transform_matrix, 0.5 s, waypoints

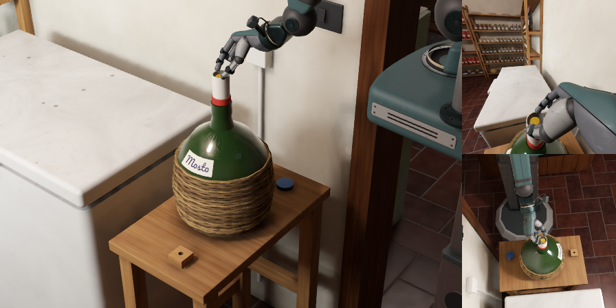R 561 163 1127, 27 58 -77, 89 -46 -2, 15, tips 15 27 124, 16 69 125, 7 45 64. Camera -584 1272 1958, 59 -58 -56, -71 -70 -2
matrix: 0.364 0.890 0.275 0.561 0.677 -0.455 0.579 0.163 0.640 -0.025 -0.768 1.127; gripper: 0.015; thumb: 0.015 0.027 0.124; index: 0.016 0.069 0.125; middle: 0.007 0.045 0.064

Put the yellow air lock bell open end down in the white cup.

matrix: 0.320 0.909 0.266 0.548 0.698 -0.416 0.583 0.178 0.641 -0.001 -0.768 1.124; gripper: 0.017; thumb: 0.015 0.024 0.124; middle: 0.007 0.044 0.070
